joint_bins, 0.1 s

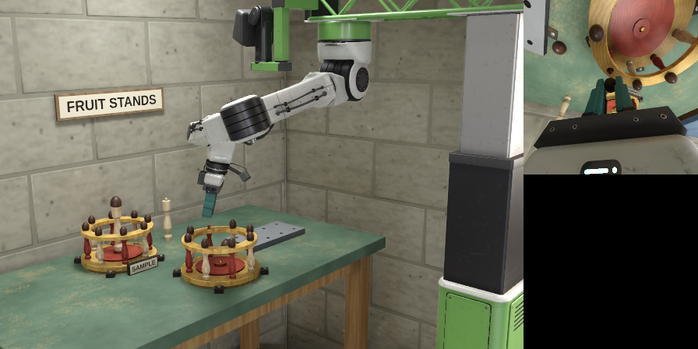R joints -94 80 109 119 -60 -74 -72, 648 221 161, 17 14 -97, -64 77 0, 19. Torso joints 591. Base. Camera -599 1311 625, 67 -71 -21, -73 -68 -1

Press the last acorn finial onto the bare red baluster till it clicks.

128 125 131 126 131 130 128 1 128 128 128 128
